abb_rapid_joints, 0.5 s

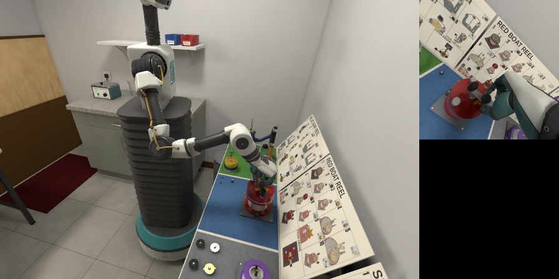R joints 15 33 98 28 -75 9, 509 -412 171, 0 -1 -100, 100 -8 0, 16, tips 14 25 125, 15 69 125, 6 43 68, -10 41 59, -21 40 54. Torso joints 425. Base. Camera 334 -1015 712, -6 86 -51, 100 8 2
MoveAbsJ [14.6,32.6,98.4,27.5,-75.1,9.0], vmax, fine, tool0;
g_MoveTo 16.3;
Set_thumb [14.1,24.5,124.8];
Set_index [15.0,68.6,125.5];
Set_middle [6.5,43.0,67.8];
Set_ring [-9.8,40.6,59.2];
Set_little [-21.3,40.0,53.6];
Set_torso [425.3];
Set_base [0.0,0.0,0.0];

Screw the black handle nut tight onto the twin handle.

MoveAbsJ [29.2,38.3,77.6,65.8,-88.4,-54.9], vmax, fine, tool0;
g_MoveTo 16.4;
Set_thumb [14.5,23.9,124.8];
Set_index [14.9,69.2,125.6];
Set_middle [6.5,42.4,73.1];
Set_ring [-9.8,40.1,64.5];
Set_little [-21.3,39.5,58.8];
Set_base [-0.1,0.0,0.0];
